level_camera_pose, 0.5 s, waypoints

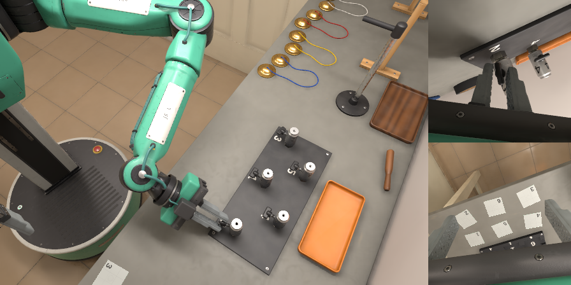R -337 454 75, 0 100 0, 70 0 72, 110. L 8 653 183, 79 52 -32, 59 -54 60, 17. Camera 694, 0 86 51, 100 1 0
R416613269500600500570500572110 L502663296579552468559446560017

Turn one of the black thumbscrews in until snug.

L502663296579552468539417460015
